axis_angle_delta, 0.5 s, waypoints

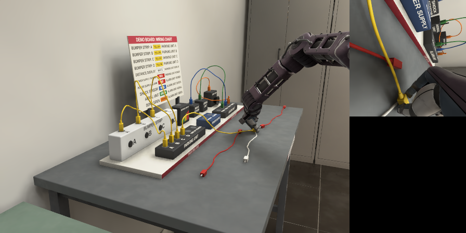R 130 -728 14, -55 -14 -82, 28 -96 -2, 1, tips 12 28 105, 13 49 107, 6 36 60, -8 34 53, -18 33 48. Base. Camera 552 448 396, -6 -96 -26, -100 7 -1

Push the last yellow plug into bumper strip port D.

position: 0.0 0.0 1.4; rotation: 0.66 -0.75 -0.02 0.3; gripper: 0.0; thumb: 0.2 1.7 -0.6; index: 0.3 -1.8 -0.7; middle: 0.0 0.0 -0.5; ring: 0.0 0.0 -0.4; little: 0.1 0.0 -0.3
base: 0.0 0.0 0.0
